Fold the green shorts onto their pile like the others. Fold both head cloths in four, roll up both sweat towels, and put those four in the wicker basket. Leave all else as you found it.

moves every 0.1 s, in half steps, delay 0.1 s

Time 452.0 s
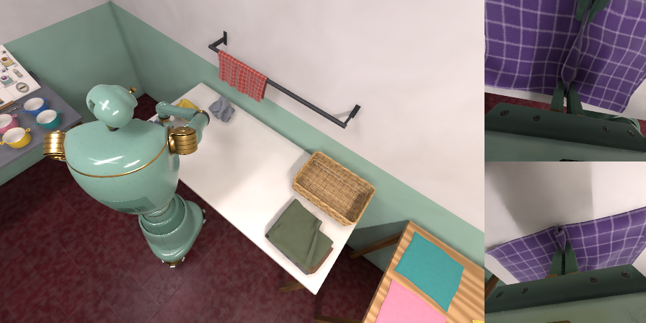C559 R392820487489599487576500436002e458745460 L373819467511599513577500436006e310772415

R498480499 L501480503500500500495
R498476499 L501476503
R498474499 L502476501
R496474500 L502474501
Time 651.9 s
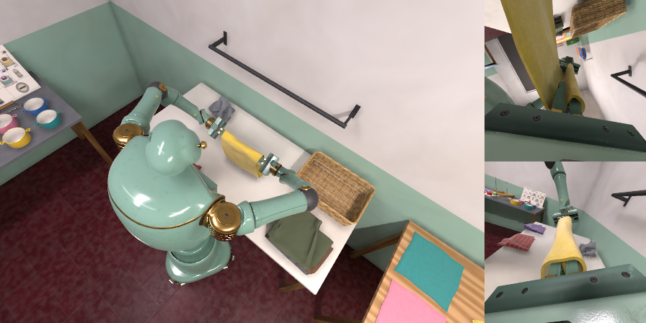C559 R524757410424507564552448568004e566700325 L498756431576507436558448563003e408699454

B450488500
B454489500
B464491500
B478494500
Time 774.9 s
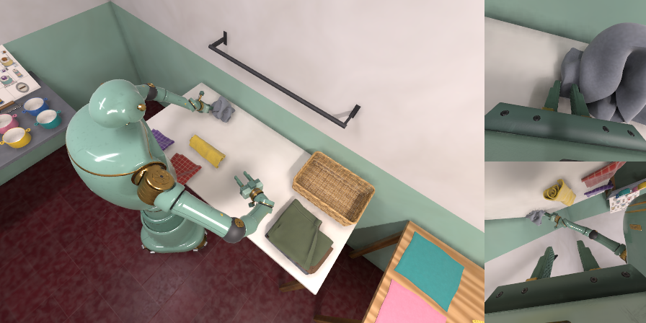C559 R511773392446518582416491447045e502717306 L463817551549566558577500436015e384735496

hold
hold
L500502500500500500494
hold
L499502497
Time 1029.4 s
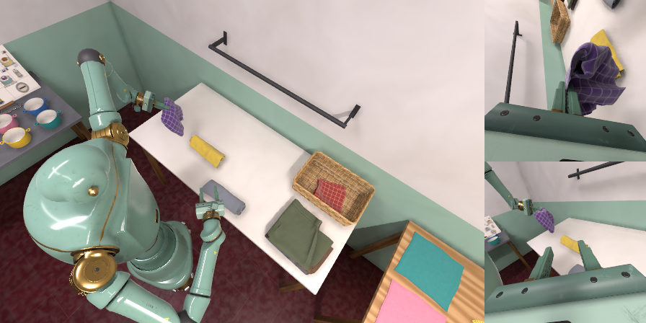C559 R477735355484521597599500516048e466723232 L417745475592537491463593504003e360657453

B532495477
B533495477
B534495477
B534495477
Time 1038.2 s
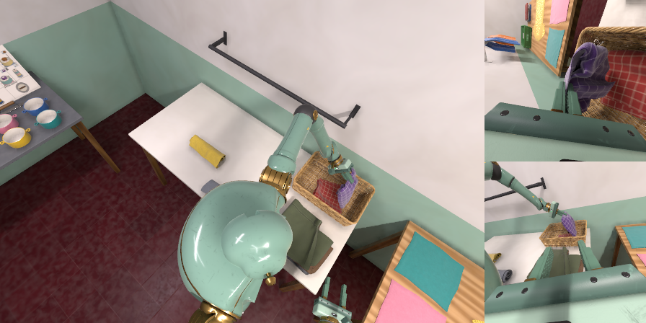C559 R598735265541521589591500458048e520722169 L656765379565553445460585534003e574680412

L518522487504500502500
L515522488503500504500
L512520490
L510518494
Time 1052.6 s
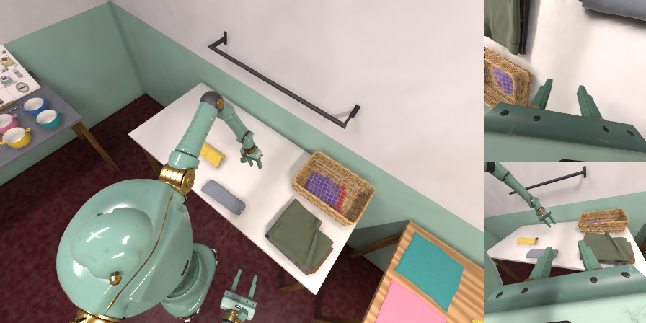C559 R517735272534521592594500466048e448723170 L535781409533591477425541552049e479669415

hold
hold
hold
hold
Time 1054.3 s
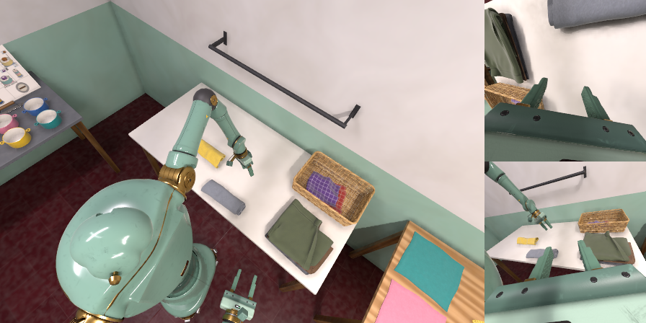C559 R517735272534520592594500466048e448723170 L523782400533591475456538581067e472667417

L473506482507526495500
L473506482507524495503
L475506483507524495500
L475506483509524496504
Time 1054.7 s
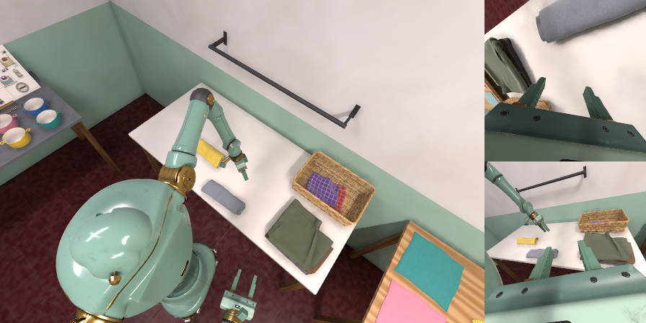C559 R517735272534520592594500466048e448723170 L517784396533591474475534590074e469668418

L475506483509524496500
L476506486507524495503
L476508486507526495500
L475508483508526493504
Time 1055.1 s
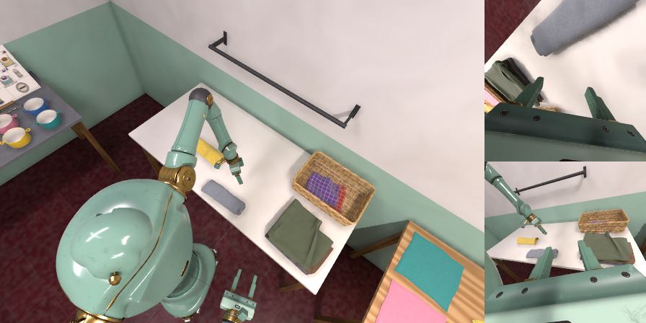C559 R517735272534520592594500466048e448723170 L512785393532591474491530595081e468668418

L475508483508524493500
L476508486507524495500
L476508486507524495500
L478508486508524493504
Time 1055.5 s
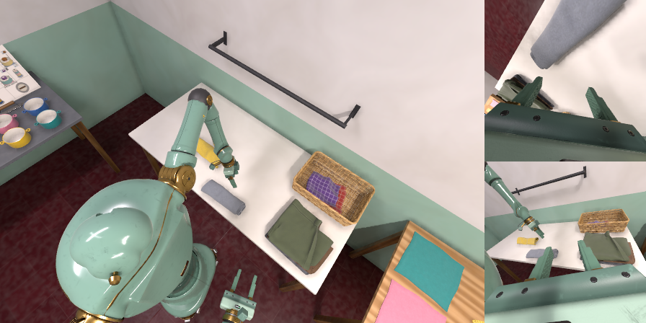C559 R517735272534521592594500466048e448723170 L506787389531591474514523596085e467669418

L478508486508526493500
L478510486507526495500
L475512487507524495500
L477512488508524493504
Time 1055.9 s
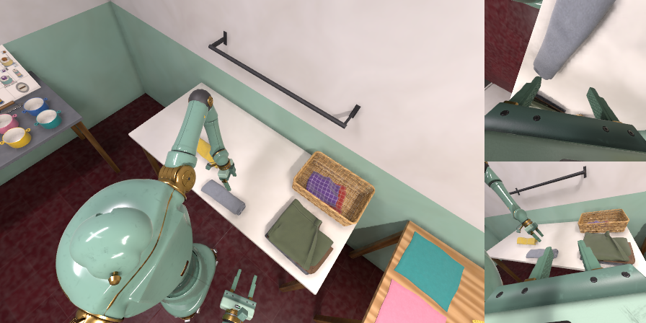C559 R517735272534521592594500466048e448722170 L501790386531591474534515593089e468671419

L477512488508524493500
L477516488508524493500
L479518487510524494500
L481520488510524494504
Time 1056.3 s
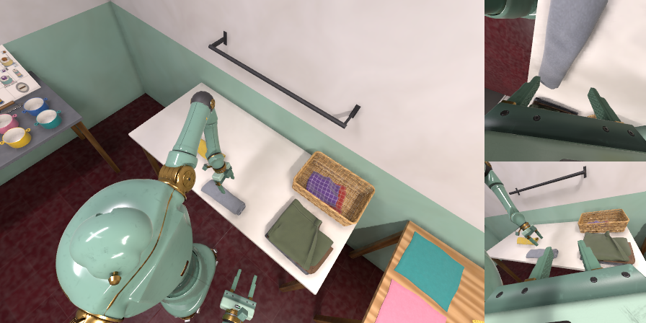C559 R517735272534521592594500466048e448722170 L497793384532591474549508587093e470673419

L482524486507524495500
L482526486507522495500
L486530488504514496500
L491532491
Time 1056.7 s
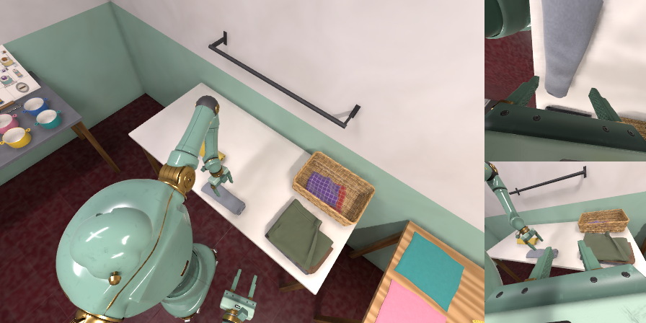C559 R517735272534521592594500466048e448722170 L493799381531591474564500577097e475680419

L495526493
L496516496
L498508499
L498502499
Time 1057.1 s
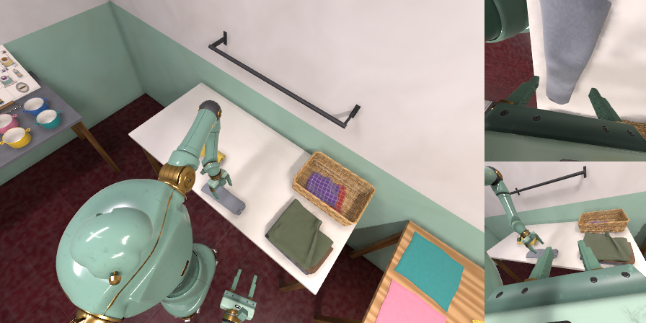C559 R517735272534521592594500466048e448722170 L492803380531591474564500577097e476684418

hold
hold
L500504500
L500508500
L501516498
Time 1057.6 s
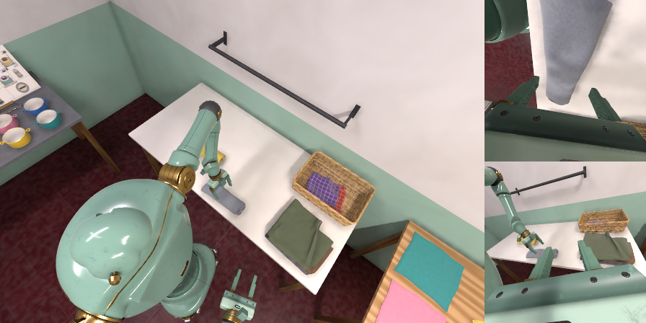C559 R517735272534521592594500466048e448723170 L492804379531591474564500577097e476686418

L504522497
L504526497
L503526499
L501526498
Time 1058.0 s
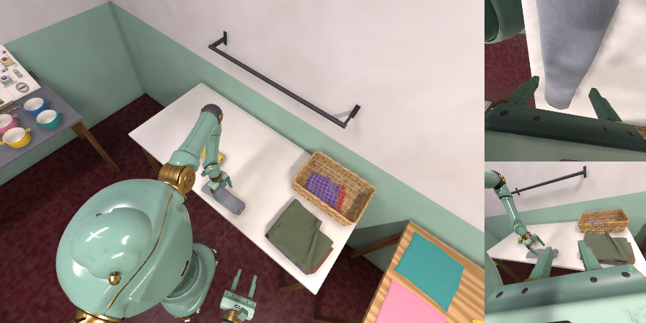C559 R517735272534521592594500466048e448722170 L493809379531591473564500577097e478691418

L502526496
L504526497
L504524497
L501516498
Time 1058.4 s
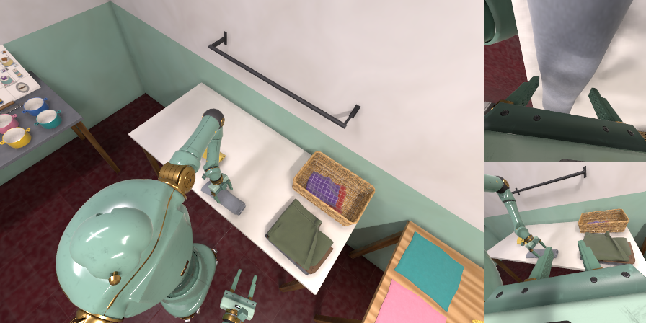C559 R517735272534521592594500466048e448722170 L494815378531591473564500577097e480697417

L500510500
hold
hold
L500500500502500501492
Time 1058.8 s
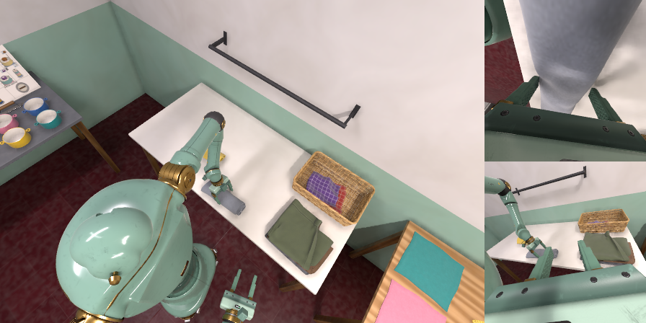C559 R517735272534521592594500466048e448722170 L494817378531591474564500577097e480698417

hold
hold
hold
L498498499500500500491
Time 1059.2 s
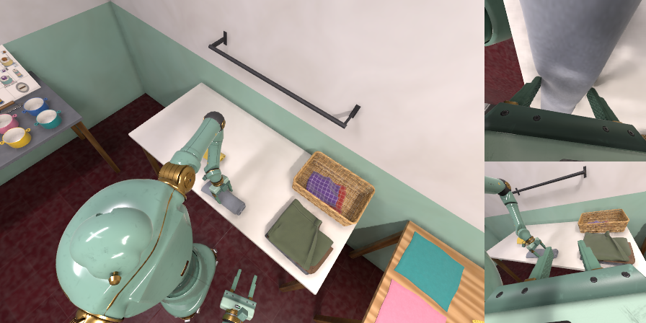C559 R517735272534521592594500466048e448722170 L494818378531592474564500577089e480699417

hold
L499500502
L499500502500500500490
hold
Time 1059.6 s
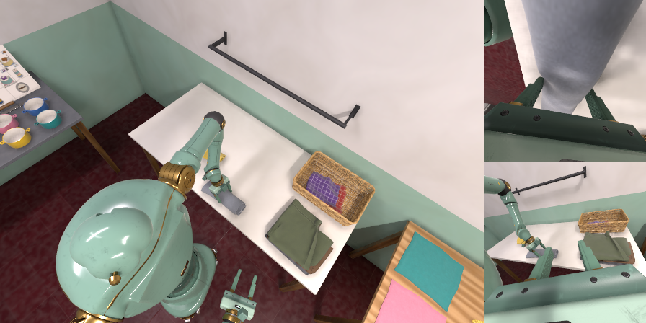C559 R517735272534520592594500466048e448723170 L494817378531592474564500577080e480698417

hold
hold
L500500500500500500490
hold
hold
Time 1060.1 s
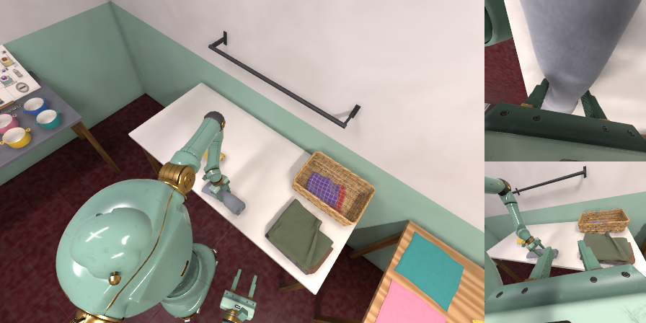C559 R517735272534521592594500466048e448723170 L494817378531592474564500577060e480698417

hold
L500498500500500500490
hold
hold
hold
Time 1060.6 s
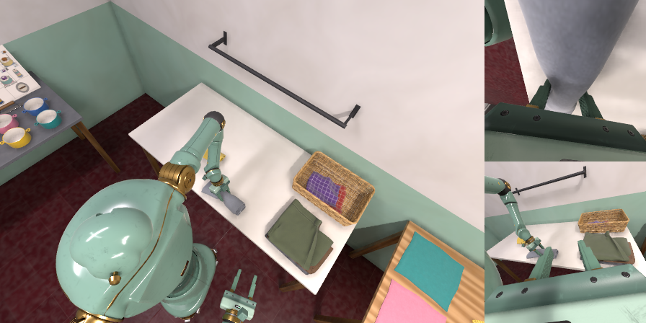C559 R517735272534521592594500466048e448723170 L494817378531592474564500577050e480698417

L500500500500500500490
L500500500500500500490
L500500500500500500491
hold
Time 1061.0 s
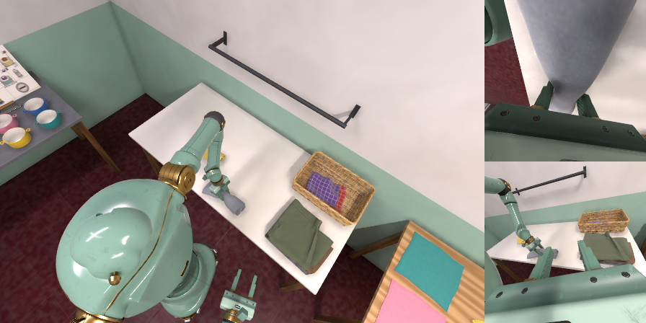C559 R517735272534521592594500466048e448722170 L494817378531592474564500577040e480698417

hold
hold
L500500500500500500490
hold
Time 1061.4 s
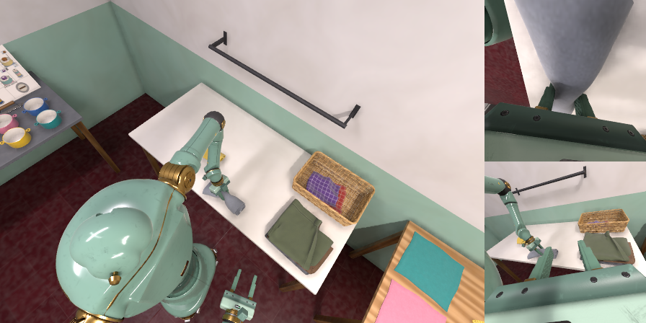C559 R517735272534520592594500466048e448722170 L494817378531592474564500577025e480698417

L500500500501500498490
hold
hold
hold
L498500499499502502490
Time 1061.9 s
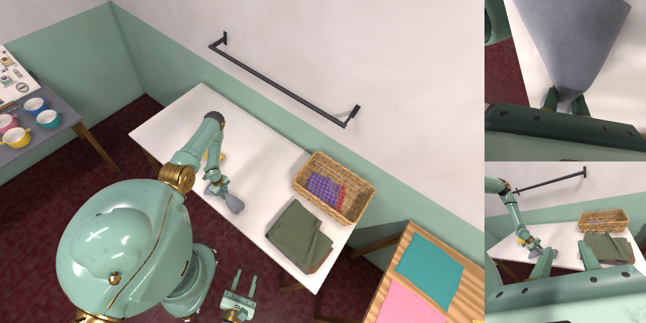C559 R517735272534520592594500466048e448723170 L494817378531591474564500577022e480698417

hold
L500502500500500500500
hold
hold
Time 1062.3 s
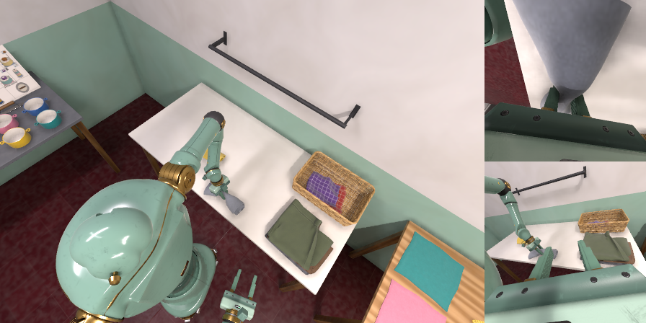C559 R517735272534520592594500466048e448722170 L494817378531591474564500577020e480698417

hold
L500498500
L500494500
L500488500
L500482500
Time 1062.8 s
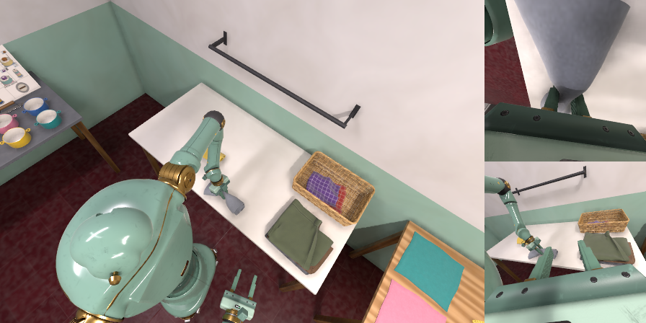C559 R517735272534521592594500466048e448723170 L494816378531592474564500577020e480698417

L500474500
L500470500
L500468500
L501466498
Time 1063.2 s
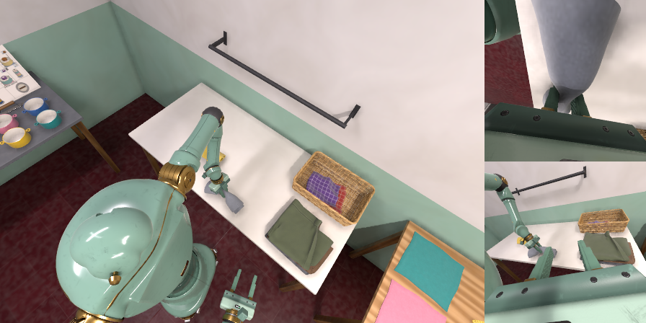C559 R517735272534520592594500466048e448723170 L494811378531592474564500577020e479693418

L502466501
L504468502
L505468503
L507468504
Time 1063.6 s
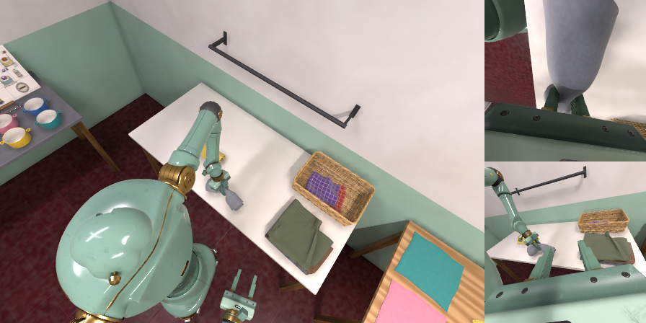C559 R517735272534520592594500466048e448723170 L495802379531592474564500577020e476684418

L508468506
L510468507
L512468508
L512470508
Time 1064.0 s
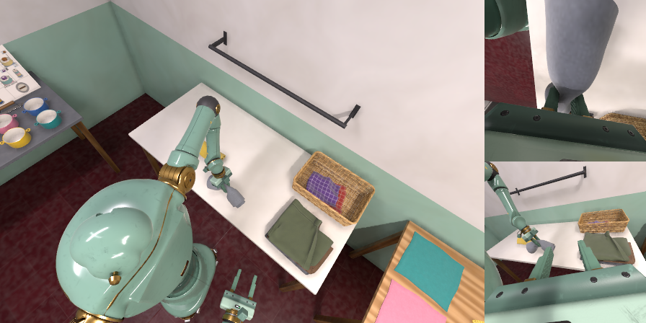C559 R517735272534520592594500466048e448723170 L497795381531592474564500577020e474676418

L512470508
L513472509
L513474509
L515476510
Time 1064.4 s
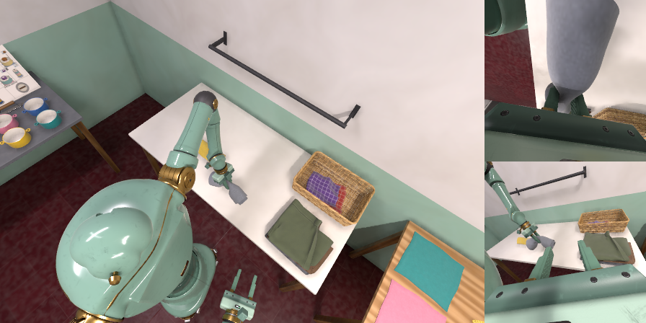C559 R517735272534520592594500466048e448723170 L500789383531592474564500577020e472670417

L517476511
L518478514
L519478512
L521480513498500499500
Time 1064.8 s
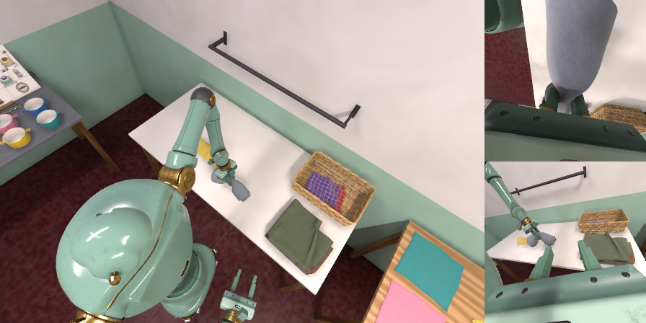C559 R517735272534520592594500466048e448723170 L503785385531592474564500577020e471666417

L524482514
L523482516
L519484512
L515488510
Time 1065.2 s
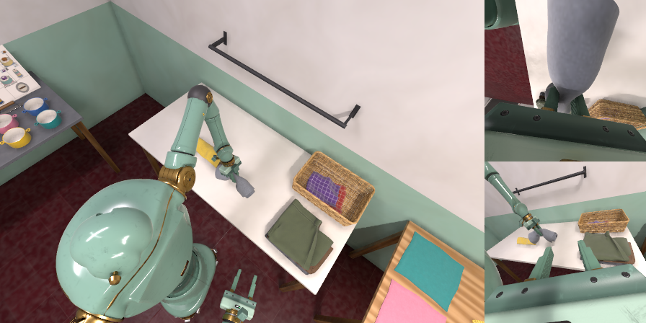C559 R517735272534521592594500466048e448723170 L509781388531591473564500577020e468663416

L512492508
L507496504
L502498501
hold
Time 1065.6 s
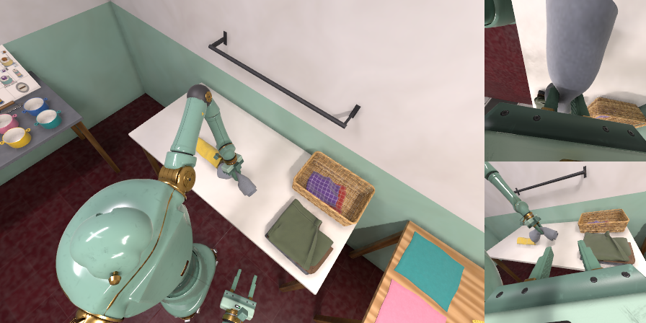C559 R517735272534521592594500466048e448723170 L510780390531591474564500577020e467662416

hold
hold
hold
hold
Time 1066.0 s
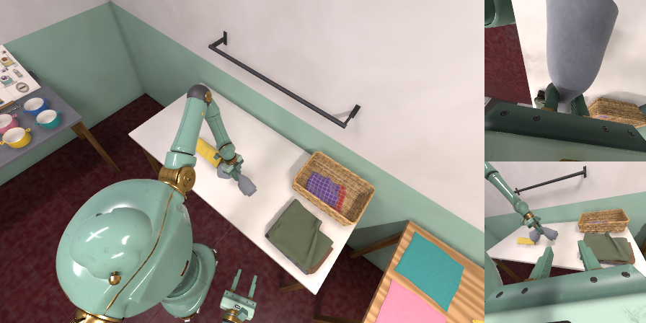C559 R517735272534521592594500466048e448722170 L510780390531591474564500577020e467662416

L504496500
L511494501
L519492503500498500500
L528488503
L534482504500498500500
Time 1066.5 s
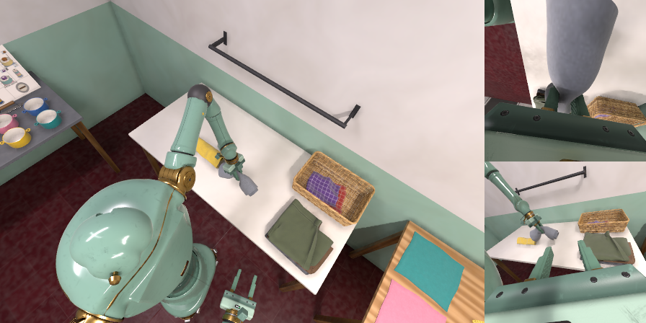C559 R517735272534521592594500466048e448722170 L514778390531591474563500577020e469661415

L538480504500496500500
L538480504500496500500
L540480505500496500500
L540480505501496498500
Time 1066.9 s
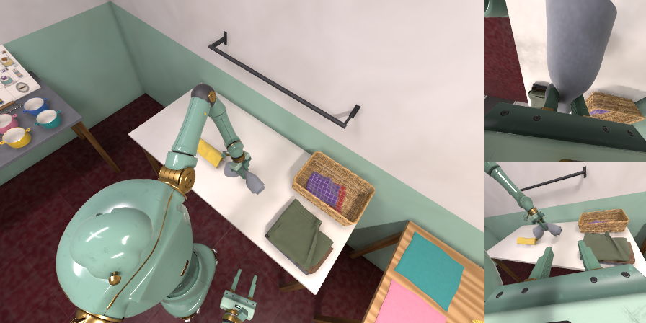C559 R517735272534521592594500466048e448722170 L522774391532591475562501579020e473659413

L540480505501496498500
L540480505500496500500
L540482505500496500500
L535484502
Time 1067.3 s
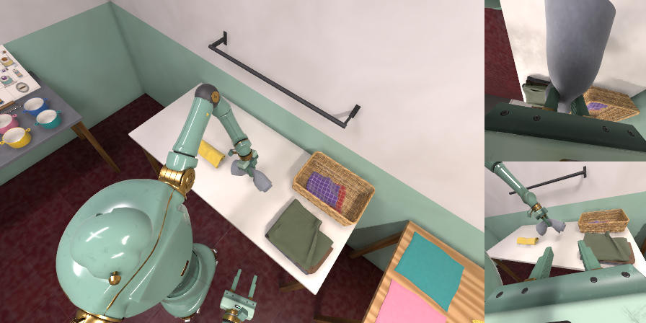C559 R517735272534521592594500466048e448722170 L531770392532592476559500580020e477657411

L529484504500496500500
L521488504
L511492501
L506496501
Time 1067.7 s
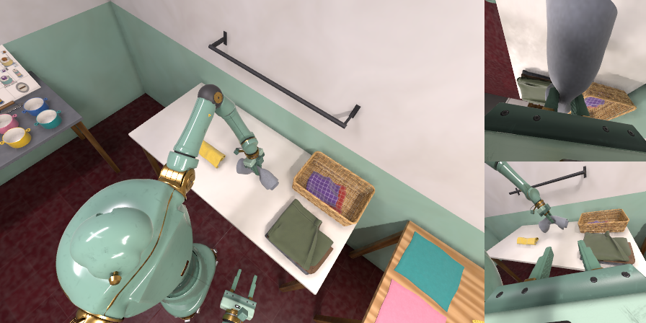C559 R517735272534521592594500466048e448722170 L537767393533592477558500582020e479656410

hold
hold
hold
hold
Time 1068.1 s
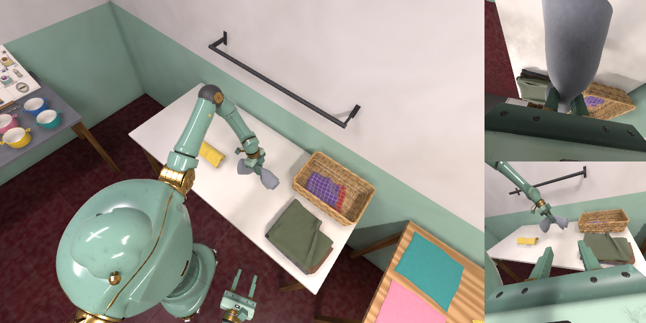C559 R517735272534521592594500466048e448722170 L538767393533592477558500582020e479657410

hold
B502501500
B506502499
B509504498
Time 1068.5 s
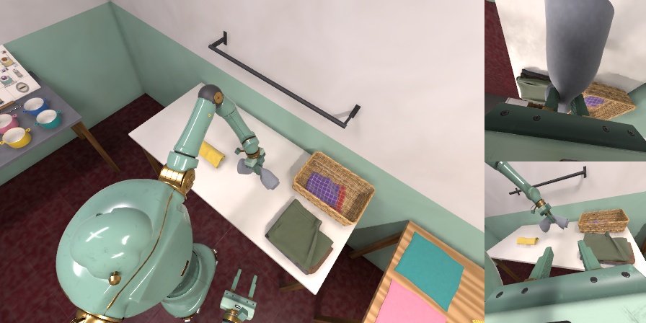C559 R517735272534520592594500466048e448723170 L538767393533591477558500582020e479657410

B511505498
B514506498
B517507498
B520509497
